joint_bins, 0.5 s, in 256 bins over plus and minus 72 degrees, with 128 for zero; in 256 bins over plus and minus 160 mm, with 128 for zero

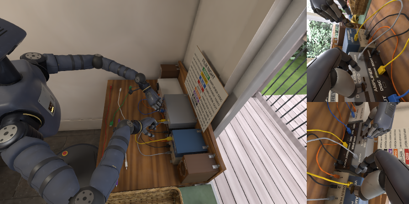R joints 99 58 -113 120 32 -45 23, 576 -217 158, 54 -34 -77, 57 82 4, 16, tips 15 25 124, 15 69 126, 7 44 74, -10 40 66, -22 39 60. L joints 75 19 -81 69 99 -34 -77, 680 -49 134, 60 -22 -77, 19 97 -12, 16, tips 15 -25 124, 15 -69 125, 7 -44 74, -10 -40 66, -21 -39 60. Torso joints 679. Base. Camera 362 -593 870, 30 60 -74, 93 -36 9

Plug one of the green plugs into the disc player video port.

120 104 137 137 125 71 167 44 128 128 128 128 128 128 128 128 128 128 128 128 128 128 128 132 138 135 130 134 117 122 41 128 128 128 128 128 128 128 128 128 128 128 128 128 128 128 128 128 128 128
